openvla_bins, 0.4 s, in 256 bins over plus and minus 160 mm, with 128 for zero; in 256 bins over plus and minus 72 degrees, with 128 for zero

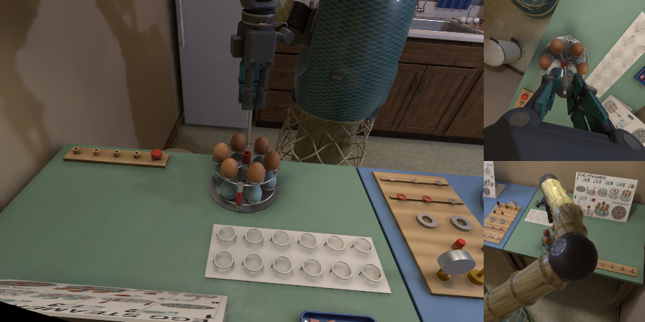R 22 -140 614, -6 78 62, 23 62 -75, 22. Base. Camera 541, 6 -78 -62

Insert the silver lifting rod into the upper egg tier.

127 139 137 128 128 128 1 128 128 128
